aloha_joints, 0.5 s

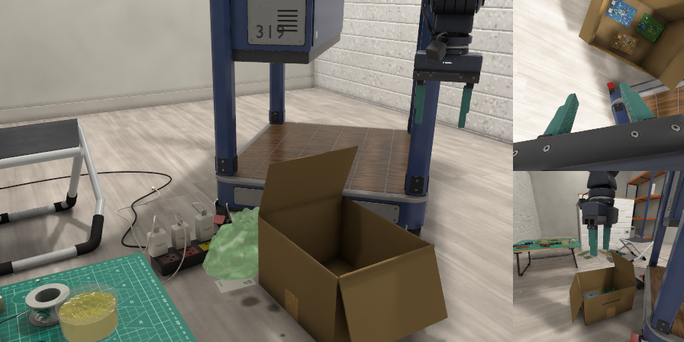R joints -34 79 10 113 42 -16 1, 482 265 400, 0 0 -100, -10 -100 0, 64. Camera 1431 196 633, -89 -27 -35, -29 96 -1
[-0.595, 1.374, 0.182, 1.978, 0.736, -0.273, 0.011, 0.59]

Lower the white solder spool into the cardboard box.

[-0.287, 1.538, 0.203, 1.945, 0.547, -0.389, 0.058, 0.59]
